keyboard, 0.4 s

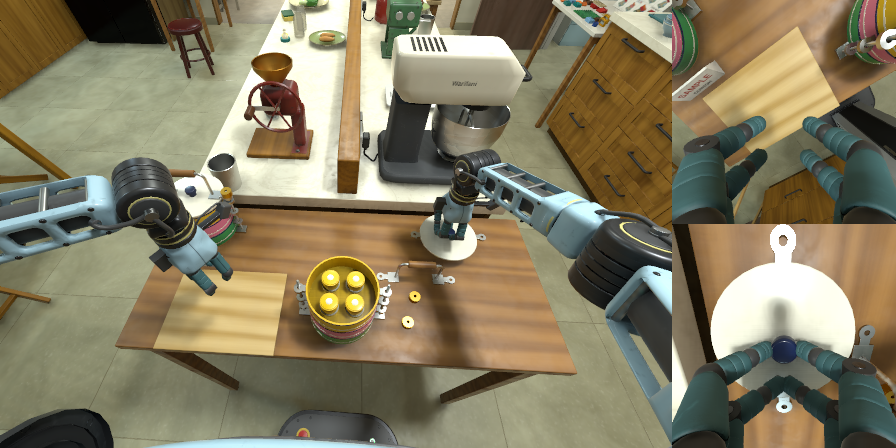R 287 619 446, 0 100 0, -5 0 -100, 17, tips 18 -16 129, 19 17 130, -19 4 126, -19 -5 126. L -236 483 247, 0 100 0, 80 0 -61, 33, tips 19 25 131, 19 -25 131, -19 -25 131, -19 24 131. Base. Head 4 53. Camera 682, 0 80 60, 100 0 0

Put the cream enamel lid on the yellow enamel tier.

R> a66 r57 s21 x15
